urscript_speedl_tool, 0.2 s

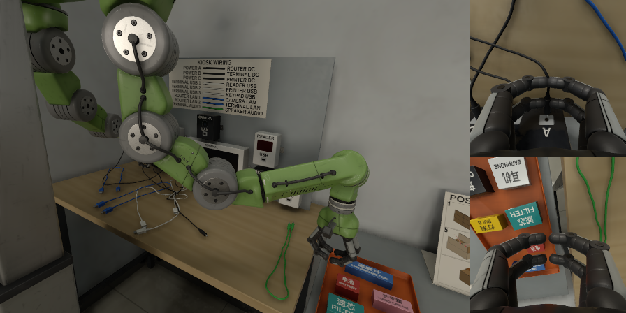R 280 414 514, 3 100 4, -78 0 63, 3, tips 19 -9 131, 18 10 130, -18 9 131, -18 -9 130. L -458 442 1209, 2 100 3, -88 0 48, 0, tips 19 5 129, 18 -5 129, -18 -11 129, -18 10 129. Base. Camera 1336, 2 28 96, 100 -6 0

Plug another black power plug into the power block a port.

speedl(in_tool([0.000, 0.000, 0.000, 0.00, 0.00, 0.00]), a=5) # right
rq_move(250) # right
set_thumb([0.000, 0.000, 0.000]) # right
set_index([0.000, 0.000, 0.000]) # right
set_middle([0.000, 0.000, 0.000]) # right
set_ring([0.000, 0.000, 0.000]) # right
speedl(in_tool([-0.021, -0.004, -0.001, 0.00, 0.00, 0.00]), a=5) # left
rq_move(255) # left
set_thumb([0.000, 0.000, 0.000]) # left
set_index([0.000, 0.000, 0.000]) # left
set_middle([0.000, 0.000, 0.000]) # left
set_ring([0.000, 0.000, 0.000]) # left
set_base([0.000, 0.000, 0.00])
